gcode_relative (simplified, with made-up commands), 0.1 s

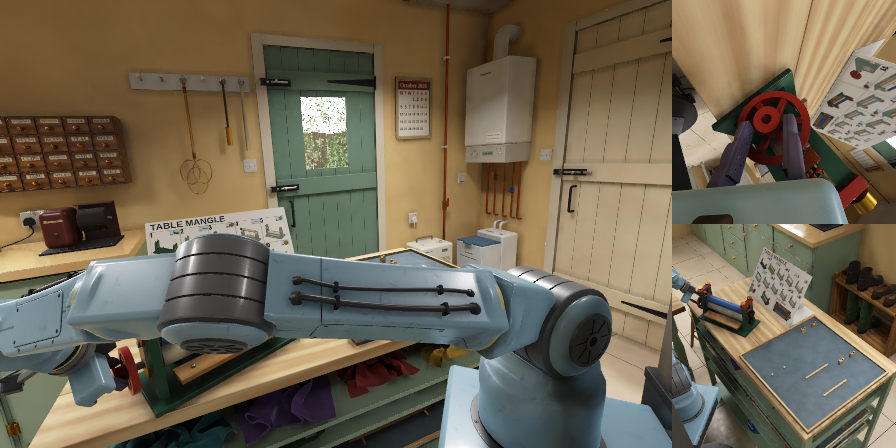R 726 183 948, 24 -62 -74, 81 -29 51, 36. Base. Camera 144 460 1291, 41 -89 -21, -91 -41 -6

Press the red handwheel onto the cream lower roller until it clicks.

G91 G1 X-2.2 Y7.4 Z9.6
